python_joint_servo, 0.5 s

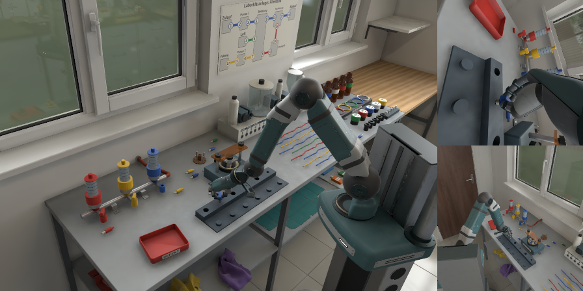R joints 43 36 128 -26 -36, 419 -344 64, -10 -39 -92, 97 -26 0, 6, tips 17 37 123, 23 57 124, 5 59 124. Torso joints 653. Base. Camera 800 749 1025, -27 -81 -53, -96 28 5
arm.servo_j([0.749, 0.621, 2.231, -0.459, -0.628])
arm.gripper.move(0.006)
arm.move_thumb(0.017, 0.037, 0.123)
arm.move_index(0.023, 0.057, 0.124)
arm.move_middle(0.005, 0.059, 0.124)
torso.move(0.653)
base.move(0.000, 0.000, 0.000)

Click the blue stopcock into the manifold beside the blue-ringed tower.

arm.servo_j([0.711, 0.592, 2.032, -0.249, -0.618])
arm.gripper.move(0.000)
arm.move_thumb(0.019, 0.066, 0.107)
arm.move_index(0.019, 0.035, 0.114)
arm.move_middle(0.005, 0.049, 0.120)
